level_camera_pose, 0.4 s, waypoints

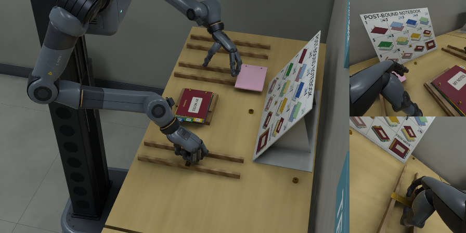R 27 1269 1196, 0 100 -1, 91 0 -42, 14, tips 17 25 108, 26 67 109, 6 44 75, -13 40 67. L 147 1202 1589, -25 88 -41, -90 -5 44, 96, tips 17 12 122, 29 -105 124, 6 -107 125, -18 -106 121. Base. Camera 1288, -1 67 74, 100 2 0
R507817549500600499591500458014t500500500i500500500m500500500r500500500 L537800647475588459410495544096t500500500i500500500m500500500r500500500 B500500500

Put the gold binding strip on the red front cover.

R507817549500600499591499458006t500504500i500492500m500499500 L537800647475588459410495543096t500501500m500499500r500499500
